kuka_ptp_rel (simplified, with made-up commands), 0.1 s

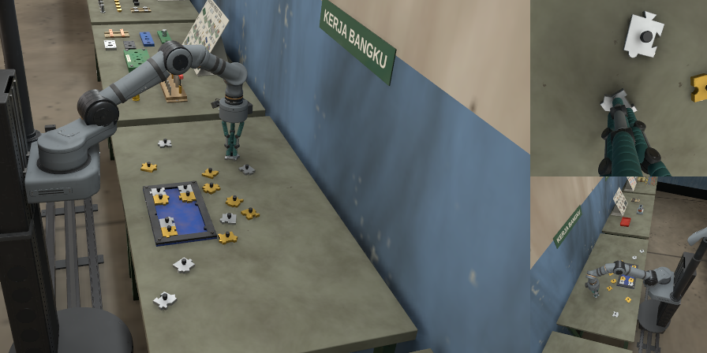R joints -48 31 55 66 -19 70 8, 618 250 22, 0 0 -100, -19 -98 0, 12. Torso joints 759. Base. Camera 218 -1612 1074, 24 82 -52, 97 -24 6

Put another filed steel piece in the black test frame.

PTP_REL {A1 0.15, A2 -0.18, A3 -0.66, A4 0.06, A5 -0.23, A6 0.71, A7 -0.21}
GRIP(0.0)
